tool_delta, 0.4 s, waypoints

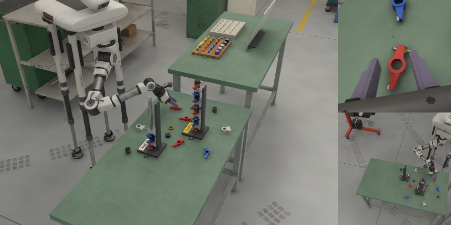R 16 1307 1944, 69 71 13, 20 -1 -98, 44. Base. Camera 1354, -1 58 82, 100 2 0

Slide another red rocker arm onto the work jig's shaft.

R491500517497500503500 B500500500
